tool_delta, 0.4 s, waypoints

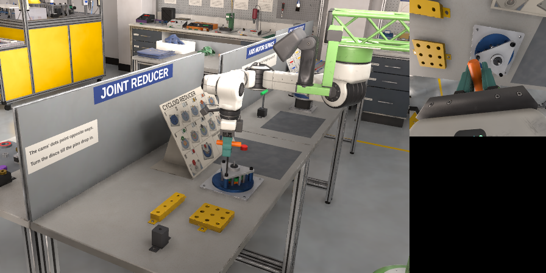R 100 563 1310, 0 100 0, 15 0 99, 21. Base. Camera 1570, 2 36 93, 100 -4 0

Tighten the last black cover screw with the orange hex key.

R499502500499499542479 B500500500
